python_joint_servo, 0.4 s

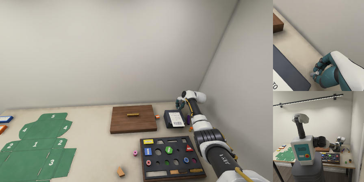R joints 37 30 50 38 -56 -24, 576 -501 39, 0 1 -100, 100 2 0, 3, tips 16 36 124, 24 54 125, 6 54 126, -10 40 60, -21 39 55. Torso joints 442. Base. Camera 76 -27 706, 75 -19 -63, -25 -97 0
arm.servo_j([0.652, 0.528, 0.864, 0.669, -0.985, -0.426])
arm.gripper.move(0.003)
arm.move_thumb(0.016, 0.036, 0.124)
arm.move_index(0.024, 0.054, 0.125)
arm.move_middle(0.006, 0.054, 0.126)
arm.move_ring(-0.010, 0.040, 0.060)
arm.move_little(-0.021, 0.039, 0.055)
torso.move(0.442)
base.move(0.000, 0.000, 0.000)

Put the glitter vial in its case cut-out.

arm.servo_j([0.622, 0.562, 1.018, 0.662, -1.089, -0.341])
arm.gripper.move(0.000)
arm.move_thumb(0.016, 0.045, 0.122)
arm.move_index(0.023, 0.051, 0.124)
arm.move_middle(0.006, 0.049, 0.123)
arm.move_ring(-0.010, 0.042, 0.056)
arm.move_little(-0.021, 0.040, 0.052)
